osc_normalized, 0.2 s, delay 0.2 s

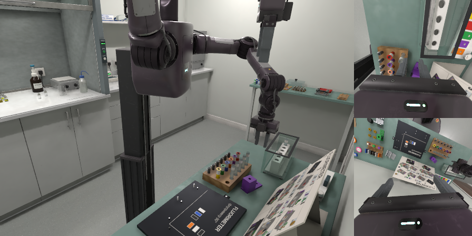R 392 -267 586, 0 0 -100, 0 100 0, 110. L 475 97 159, 0 0 -100, 92 -39 0, 29. Base. Camera 348 -857 639, -26 89 -38, 96 29 2

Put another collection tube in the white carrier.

[0.000, 0.000, 0.000, 0.000, 0.000, 0.000, -1.00, -0.182, -0.221, -0.032, 0.002, -0.001, -0.023, 0.46, 0.000, 0.000, 0.000]
